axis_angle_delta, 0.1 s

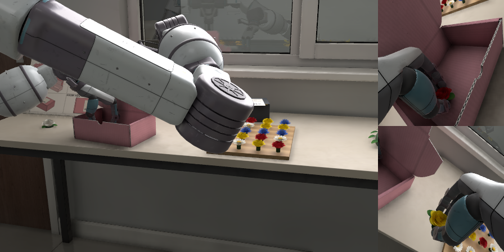R 711 -262 901, 0 1 -100, 97 25 0, 30, tips 22 28 153, 30 79 154, 6 78 154. L 738 55 777, 0 0 -100, -79 61 0, 24, tips 21 -30 153, 30 -77 155, 5 -73 154. Base. Camera -419 -896 1199, 85 45 -28, 46 -89 -2

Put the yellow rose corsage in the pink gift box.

right position: 0.0 0.0 0.0; gripper: 1.5; thumb: 0.0 0.8 -0.2; index: 0.1 -0.4 -0.1; middle: 0.0 -0.4 -0.1
left position: 0.0 0.0 -0.1; rotation: 0.45 0.84 0.31 0.1; gripper: 1.0; thumb: 0.0 -0.3 0.0; index: 0.0 0.1 0.0; middle: 0.0 0.2 -0.1
base: 0.0 0.0 0.0
